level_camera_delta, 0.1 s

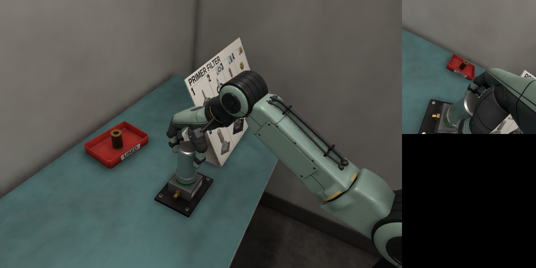R 8 489 523, 1 100 -1, -65 1 76, 54, tips 19 19 149, 31 93 150, 8 92 150, -13 49 79. Camera 636, 5 63 78, 100 -9 0

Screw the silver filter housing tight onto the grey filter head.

R500499501500472501499t500500500i500500500m500500500r500500500
